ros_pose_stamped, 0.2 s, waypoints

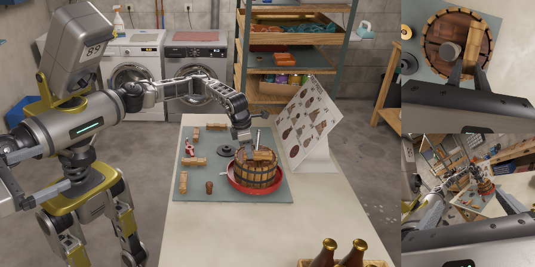R 320 -214 413, 8 99 -7, 96 -9 -25, 110. L 438 423 154, 21 17 -96, 61 -79 0, 25. Base. Camera 915 -430 836, -54 65 -53, 77 64 0
right_pose: {position: {x: 0.3196, y: -0.2135, z: 0.4130}, orientation: {x: -0.596, y: -0.423, z: -0.438, w: 0.523}}
right_gripper: {position: 0.1100}
left_pose: {position: {x: 0.4380, y: 0.4231, z: 0.1544}, orientation: {x: -0.937, y: -0.322, z: -0.128, w: 0.045}}
left_gripper: {position: 0.0247}
base: {forward: 0.0000, left: 0.0000, turn_left: 0.000}

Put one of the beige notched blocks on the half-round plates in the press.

right_pose: {position: {x: 0.3196, y: -0.2135, z: 0.4129}, orientation: {x: -0.596, y: -0.423, z: -0.438, w: 0.523}}
left_pose: {position: {x: 0.4380, y: 0.4231, z: 0.1504}, orientation: {x: -0.937, y: -0.321, z: -0.128, w: 0.046}}
left_gripper: {position: 0.0003}
base: {forward: -0.0003, left: 0.0000, turn_left: 0.000}
